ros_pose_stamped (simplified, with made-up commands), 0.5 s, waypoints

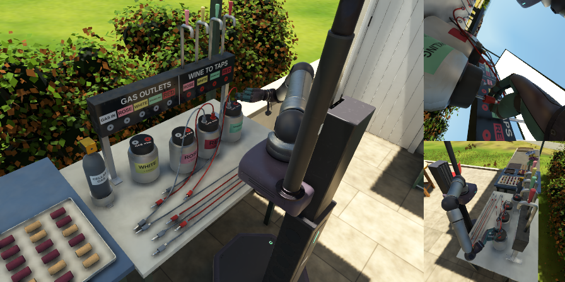R 533 -293 257, 90 44 0, -43 87 26, 9, tips 12 35 125, 25 59 126, 8 60 125, -10 42 56, -22 42 51. Base. Camera -287 766 993, 53 -57 -62, -70 -71 5
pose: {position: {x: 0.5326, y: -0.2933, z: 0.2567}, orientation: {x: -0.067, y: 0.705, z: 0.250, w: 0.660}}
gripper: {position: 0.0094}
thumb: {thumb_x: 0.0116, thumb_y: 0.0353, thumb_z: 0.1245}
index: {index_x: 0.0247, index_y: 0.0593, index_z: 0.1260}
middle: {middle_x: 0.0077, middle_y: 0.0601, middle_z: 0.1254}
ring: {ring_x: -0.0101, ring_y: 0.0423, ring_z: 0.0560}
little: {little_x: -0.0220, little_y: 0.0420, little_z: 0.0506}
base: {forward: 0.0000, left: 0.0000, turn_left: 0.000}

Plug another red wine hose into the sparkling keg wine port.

pose: {position: {x: 0.5326, y: -0.2933, z: 0.2507}, orientation: {x: -0.066, y: 0.705, z: 0.252, w: 0.660}}
gripper: {position: 0.0000}
thumb: {thumb_x: 0.0184, thumb_y: 0.0641, thumb_z: 0.1128}
index: {index_x: 0.0212, index_y: 0.0438, index_z: 0.1201}
middle: {middle_x: 0.0059, middle_y: 0.0466, middle_z: 0.1191}
ring: {ring_x: -0.0096, ring_y: 0.0409, ring_z: 0.0576}
little: {little_x: -0.0216, little_y: 0.0420, little_z: 0.0505}
base: {forward: -0.0001, left: 0.0002, turn_left: 0.000}
